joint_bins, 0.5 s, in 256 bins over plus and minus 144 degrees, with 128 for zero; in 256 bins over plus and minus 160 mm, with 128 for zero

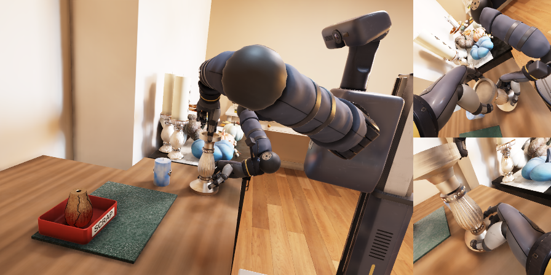R joints 83 -5 -119 116 -164 103 11, 428 124 28, 53 64 -56, 77 -63 0, 41, tips 18 8 125, 17 84 126, 6 44 66, -10 41 59, -22 41 53. L joints 121 57 -109 120 115 -52 -13, 432 130 194, 0 1 -100, -34 94 0, 65, tips 15 -6 124, 24 -86 125, 6 -87 125, -10 -43 56, -22 -42 51. Torso joints 597. Camera 154 874 397, 35 -90 -26, -91 -39 11

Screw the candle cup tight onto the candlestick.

128 128 128 128 128 128 128 69 128 128 128 128 128 128 128 128 128 128 128 128 128 128 128 117 117 138 110 146 101 77 133 128 128 128 128 128 128 128 128 128 128 128 128 128 128 128 129
